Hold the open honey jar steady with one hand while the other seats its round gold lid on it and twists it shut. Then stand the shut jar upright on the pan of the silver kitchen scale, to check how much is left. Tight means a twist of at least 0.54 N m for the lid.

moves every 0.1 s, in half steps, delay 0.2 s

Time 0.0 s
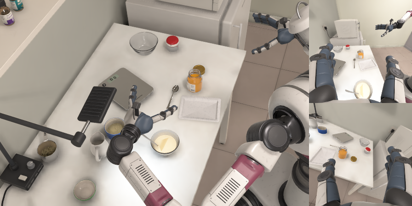C551 R584776558408528527514460591126t500425645i523574647m500574647r477574647e709726553 L481760462541514590590508457126t500576645i523426647m500426647r477426647e511768354

hold
R500508500 L499506502
R499522502498500499500e496516507 L499522504498500499500e497504501
R499540504e493532515 L497538503e501518503
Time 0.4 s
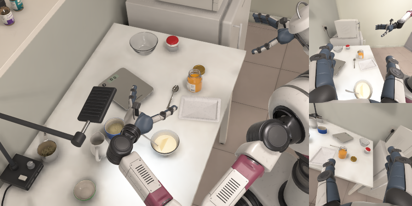C551 R584777558408528527514460591126t500425645i523574647m500574647r477574647e709726553 L481760463541514590590509457126t500576645i523426647m500426647r477426647e511768354

R496556507497500497500e487540521 L496550505499500497500e503530505
R493578510493500496500e480552530 L499554504499500497500e505532506
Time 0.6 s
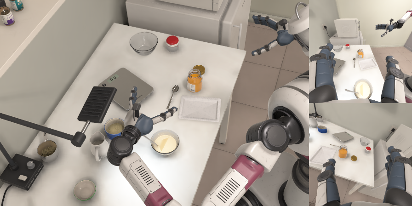C551 R584782559408529527514461591126t500425645i523574647m500574647r477574647e708729555 L481765463541515590590508457126t500576645i523426647m500426647r477426647e511770354

R492604512488500492500e474568538 L500554500e506534506
R492606512488500492500e475570538 L499546502e506536508
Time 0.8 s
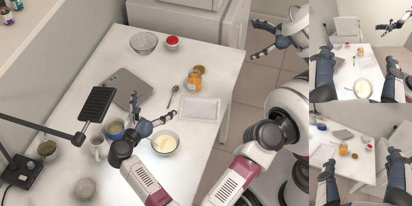C551 R584790560409532526513463592126t500425645i523574647m500574647r477574647e706735558 L480771463541515590590506457126t500576645i523426647m500426647r477426647e511773354

R493594510488500492500e479564535 L499538502e506534508
R494594506488500492500e479566535 L501538498e506534508
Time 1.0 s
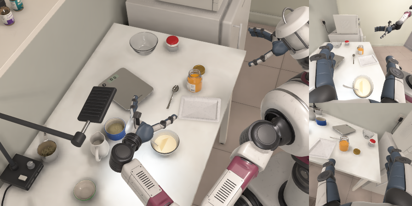C551 R583802561410536524512467594126t500425645i523574647m500574647r477574647e703743562 L480777464541515590590506458126t500576645i523426647m500426647r477426647e512777355

R496594507488500492500e479564533 L501538498e508532507
R498598506486500491500e479564533 L500536500e508530507
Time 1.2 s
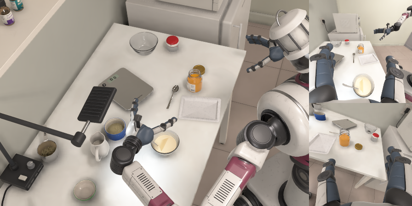C551 R582813562411540522511471595126t500425645i523574647m500574647r477574647e701750566 L480781463541515590590506457126t500576645i523426647m500426647r477426647e513781356

R499598504486500491500e479566533 L501534496e510530507
R497588501488500492500e482564530 L503530497502500501500e512528508
